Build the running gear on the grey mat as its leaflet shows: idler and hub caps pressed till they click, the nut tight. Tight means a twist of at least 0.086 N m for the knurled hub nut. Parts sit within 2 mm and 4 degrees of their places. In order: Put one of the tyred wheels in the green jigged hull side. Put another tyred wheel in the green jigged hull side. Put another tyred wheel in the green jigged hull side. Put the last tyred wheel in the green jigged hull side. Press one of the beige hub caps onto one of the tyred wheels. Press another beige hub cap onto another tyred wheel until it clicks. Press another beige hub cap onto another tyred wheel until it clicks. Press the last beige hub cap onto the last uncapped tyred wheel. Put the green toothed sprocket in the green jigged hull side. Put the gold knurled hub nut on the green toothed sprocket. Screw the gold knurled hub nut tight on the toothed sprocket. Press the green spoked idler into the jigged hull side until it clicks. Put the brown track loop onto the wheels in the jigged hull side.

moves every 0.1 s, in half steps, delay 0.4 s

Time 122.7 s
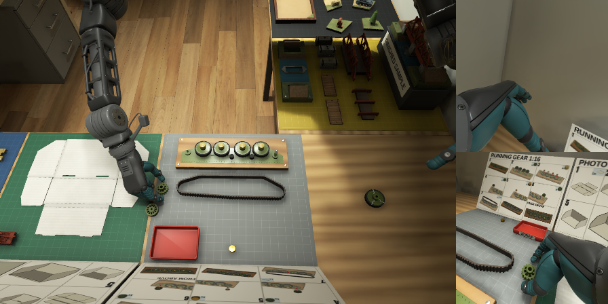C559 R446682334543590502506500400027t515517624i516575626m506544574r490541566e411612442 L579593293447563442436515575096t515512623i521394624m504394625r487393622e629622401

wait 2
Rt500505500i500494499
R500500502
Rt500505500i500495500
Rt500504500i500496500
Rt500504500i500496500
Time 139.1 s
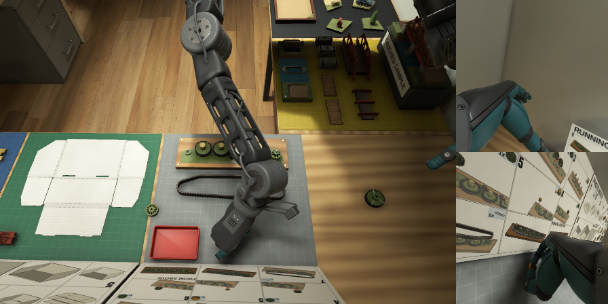C559 R495682297500600500429500430005t518533606i518560608m507544563r490542556e479615398 L578593293447563442436515575096t515512623i521394624m504394625r487393622e629622401

R540490579502460498500
R540490579502460500500
R542490579502460500500
R540490579502460498500
R538490577502462498500e459496523
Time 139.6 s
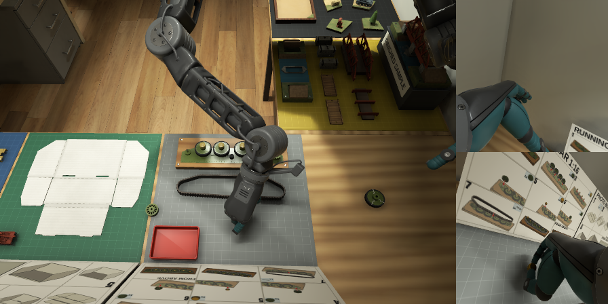C559 R503678313500600499451499413005t518533606i518560608m507544563r490542556e456621405 L579593293447563443436515575096t515512623i521394624m504394625r487393622e629622401

R538490577502462500500e463492519
R540490575502460500500
R538494575502462500500
R536498575502466500500
R534504565502472500500
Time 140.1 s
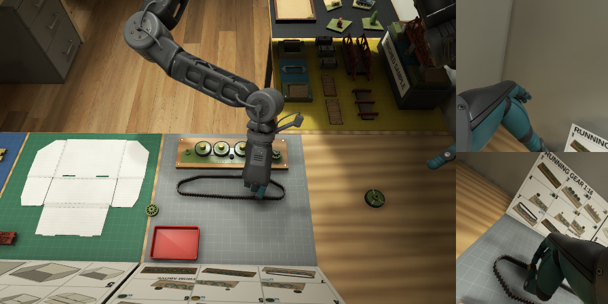C559 R513675334500600499485499401005t518533606i518560608m507544563r490542556e442622412 L579593293447563443436515575096t515512623i521394624m504394625r487393622e629622401

R526506551502480498500
R515506530502488498500
R506504512
hold
hold
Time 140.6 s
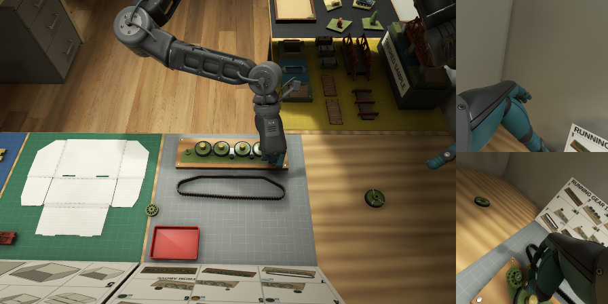C559 R523674354499600499517499402005t518533606i518560608m507544563r490542556e436622417 L579593293447563442436515575096t515512623i521394624m504394625r487393622e629622401

hold
hold
hold
hold
R498504500
R496510500
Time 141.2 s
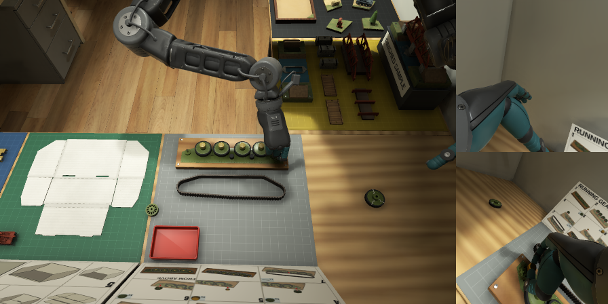C559 R525675358500600500523500403005t518533606i518560608m507544563r490542556e435623418 L579593293447563442436515575096t515512623i521394624m504394625r487393622e629622401

R498512500
R500498500
R500494498
hold
hold
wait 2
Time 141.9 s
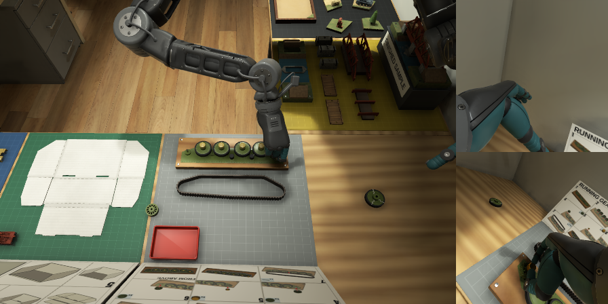C559 R525675358500600500523500403004t518533606i518560608m507544563r490542556e435623418 L579593293447563442436515575096t515512623i521394624m504394625r487393622e629622401

R498494498
R498492498
R500492498t499506497i502493497m500501499r500501499
hold
hold
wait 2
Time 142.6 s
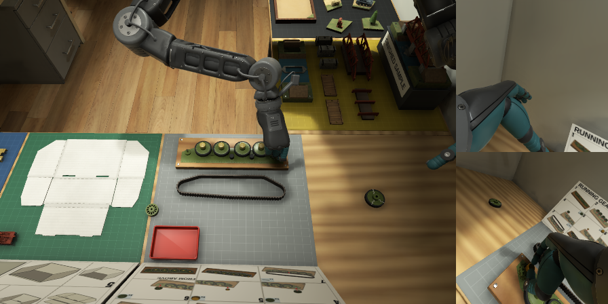C559 R525675358500600500522500403004t519532607i518559608m507545563r490542556e435623418 L579593293447563442436515575096t515512623i521394624m504394625r487393622e629622401

hold
hold
R500502502
R500506502500498500500
R498508502
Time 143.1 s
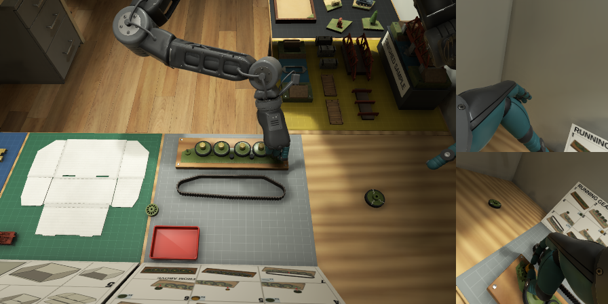C559 R525674358500600500522500403005t517533607i520559608m507545562r490543555e435623418 L579593293447563442436515575096t515512623i521394624m504394625r487393622e629622401

R498510502
R500500500
hold
hold
hold
hold
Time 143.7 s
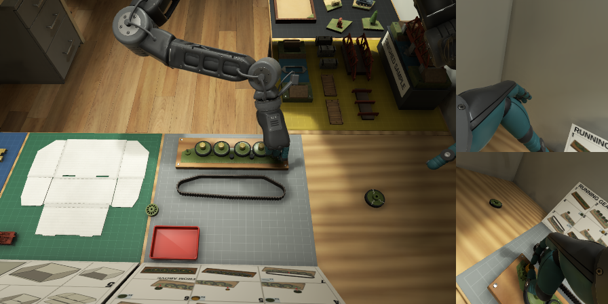C559 R525675358500600500523500403005t517533606i520559608m507545562r490543555e435623418 L579593293447563442436515575096t515512623i521394624m504394625r487393622e629622401

hold
R500496502
R500492502
hold
Rt502506497i500493497
hold
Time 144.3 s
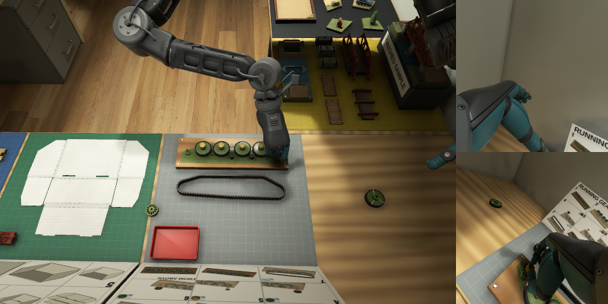C559 R525675358500600500523500403005t517533607i520559608m507545562r490543555e435623418 L579593293447563442436515575096t515512623i521394624m504394625r487393622e629622401

hold
hold
hold
hold
R500502500
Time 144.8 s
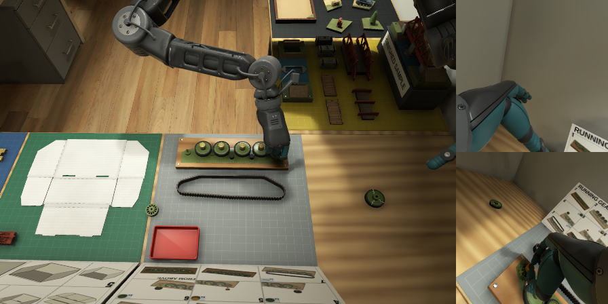C559 R525674358500600500523500403005t518533607i518559608m507545562r490543555e435623418 L579593293447563442436515575096t515512623i521394624m504394625r487393622e629622401

R502506500
R502510500
R502512500500502500500
R500500500500500500500
hold
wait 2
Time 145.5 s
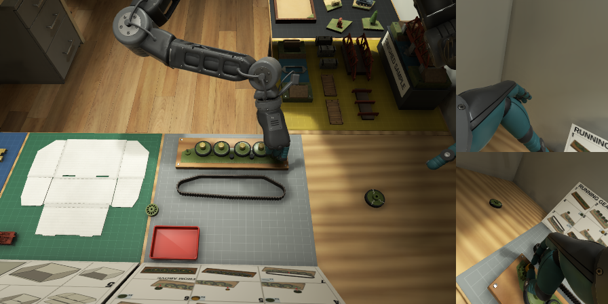C559 R525675358500600500523500403005t518533607i518559608m507545562r490543555e435623418 L579593293447563442436515575096t515512623i521394624m504394625r487393622e629622401

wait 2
R502500500t500506497
Rt500503499i500497499
Rt500499500i500501500
R502500502500502500500t500497500i500503500
Rt501495500i500505500
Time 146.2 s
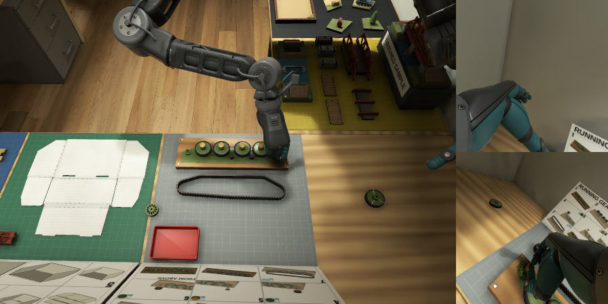C559 R525675358500600500523500403005t518533607i518559608m507545562r490543555e435623418 L579593293447563442436515575096t515512623i521394624m504394625r487393622e629622401

R500500500t500496500i499506500m500499504r500499503
Rt499499500m500498507r500499505
Rm500498507r500499505
Ri500500499m500500506r500499505
R500506500m500500505r500499505
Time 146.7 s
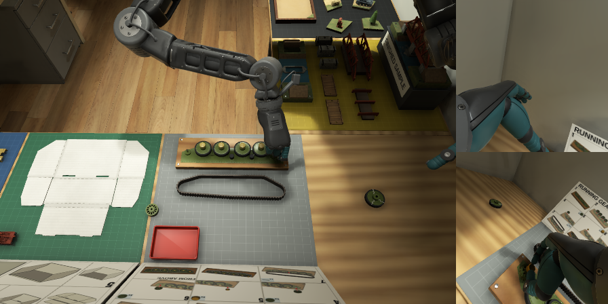C559 R525675358500600500522500403009t518530607i518562608m507545562r490543555e435624418 L579593293447563442436515575096t515512623i521394624m504394625r487393622e629622401

R500512500t500502500i500497500r500498505
R500512502t500505500i500495500r500499503
R500506500
Ri501495500
Rt500498499i500499499
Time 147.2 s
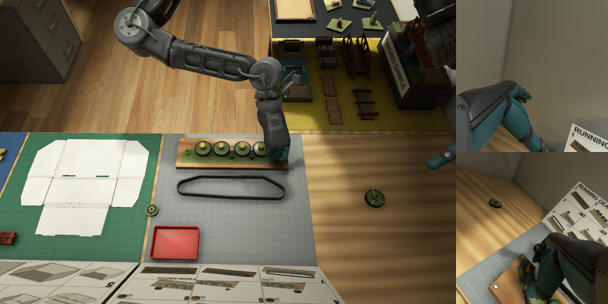C559 R525675358500600500522500403011t517528607i517566608m507543572r490541563e435624418 L579593293447563442436515575096t515512623i521394624m504394625r487393622e629622401

Rt501501498i501497498m500500499r500500499
Rt501504497i501496497m500500497r500500497
Rt501506498i501495498
Rt500506498i500494498m500500497r500500497
Ri501494498m500500497r500500497
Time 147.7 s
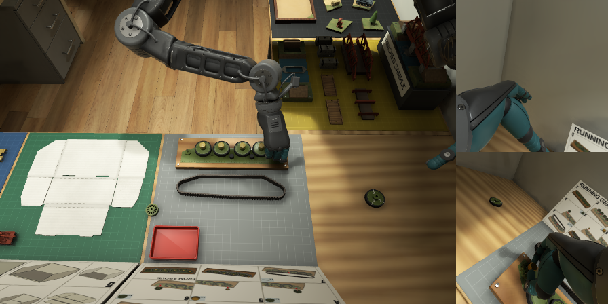C559 R525676358500600500522500403006t517531607i518561608m507543574r490540566e435624419 L579593293447563442436515575096t515512623i521394624m504394625r487393622e629622401

Rm500500497r500500497
Rm500500497r500500497
Rm500500497r500500497
hold
Rm500500497r500501498
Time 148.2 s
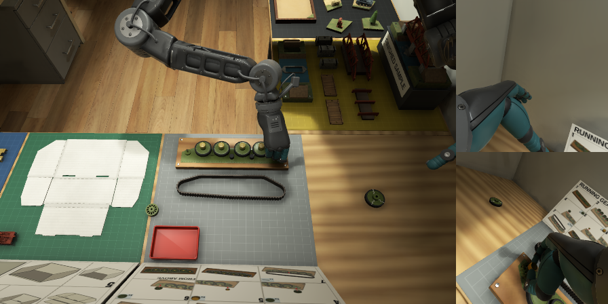C559 R525676358500600500522500403004t518532606i518560607m507543569r490540562e435624419 L579593293447563442436515575096t515512623i521394624m504394625r487393622e629622401

hold
R500502500
R500504500m500501499r500501499
R500506500
R502506500
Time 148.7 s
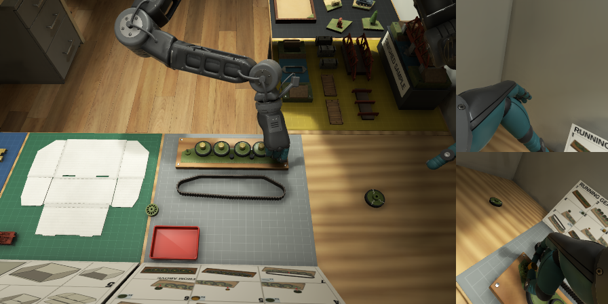C559 R525676358500600500522500403004t517533606i519560608m507543565r490541558e435624419 L579593293447563442436515575096t515512623i521394624m504394625r487393622e629622401

R502506500t501505498m500501500r499501499
R500500500
R500498500
hold
hold
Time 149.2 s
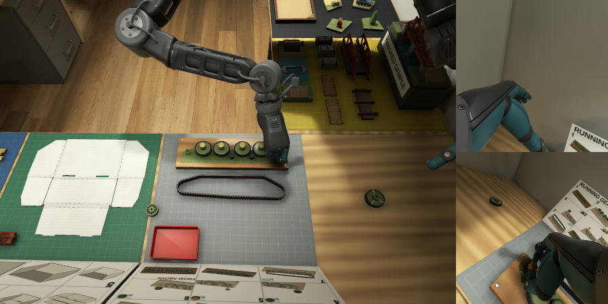C559 R525677358500600500522500403004t518533606i519560607m507544563r490542556e435625419 L578593293447563442436515575096t515512623i521394624m504394625r487393622e629622401

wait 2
Rt501504498i501498498m500500501r500500501
Rt500498500i500504500m500500502r500499502
Rt499498500i501505500m500500503
R502500500t495498500i504503500r500499502
Rt492500500i508499500m500500502r500500502
Rt490502500i509496500m500500502r500500502
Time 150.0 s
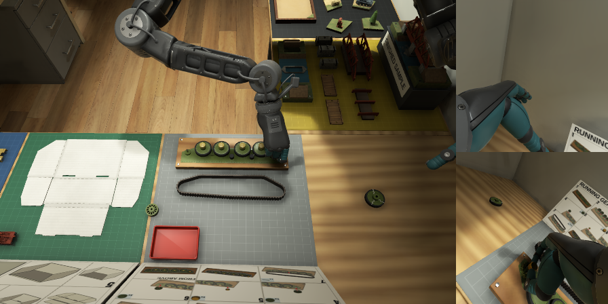C559 R525677358500600500522500403005t518533606i519560607m507545563r489543556e435624419 L579593293447563442436515575096t515512623i521394624m504394625r487393622e629622401

Rt493503500i506495500
Rt499505499i501494499m500500502r500500501
Rt504508498i496492498r500500501
Rt506509498i495491497
Rt507506499i496494498r500500501
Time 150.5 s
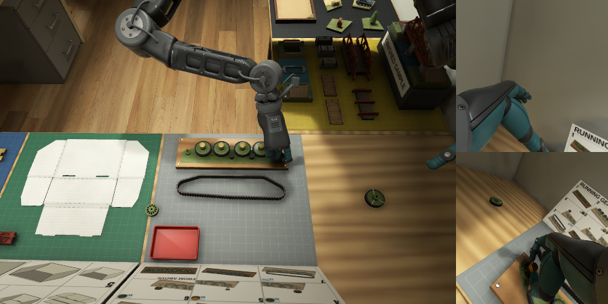C559 R525677358500600500522500403007t510531606i527562607m507545567r489542559e436625419 L579593293447563442436515575096t515512623i521394624m504394625r487393622e629622401

Rt506506498i496495497
Rt506506497
Rt506506496i495495496
Rt507506496m500500501
Rt507507496i496495496
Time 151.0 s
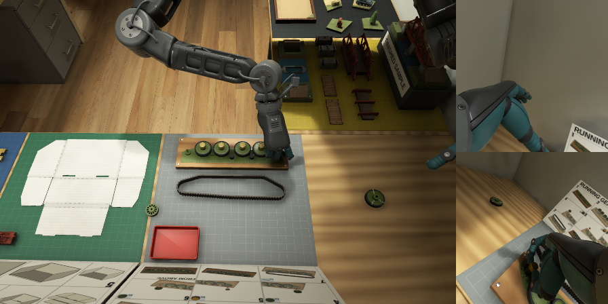C559 R525677358500600500522500403000t509536607i527555607m507545569r489542560e435625419 L579593293447563442436515575096t515512623i521394624m504394625r487393622e629622401

Rt507507496i497494497
Ri497494497
Rt504508496
Rt501499499i499501500
Rt501498499i500504500r500500501
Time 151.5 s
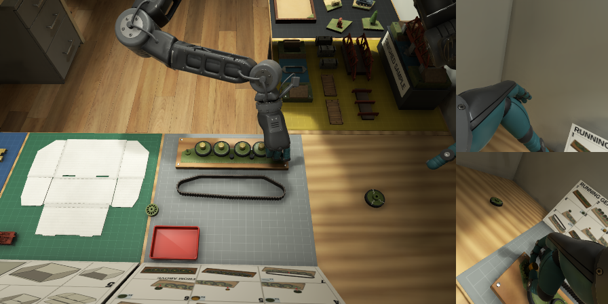C559 R525677358500600500522500403003t515534607i522559607m507545570r489542561e436625419 L579593293447563442436515575096t515512623i521394624m504394625r487393622e629622401

Rt500498499i499504500
Rt497499499i502503499
Rt492500500i507500500
Rt489502500i511497500
Rt490503500
